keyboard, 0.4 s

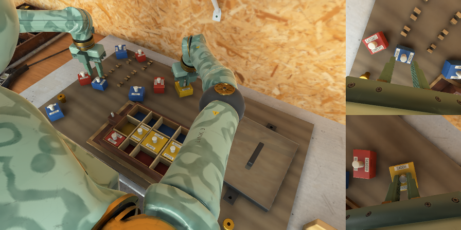R 46 577 632, -10 95 29, 95 0 32, 15. L -303 547 659, 0 100 0, 97 0 -24, 36. Base. Camera 639, 0 78 63, 100 0 0

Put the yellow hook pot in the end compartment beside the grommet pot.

R> a4 r36 s4 x6
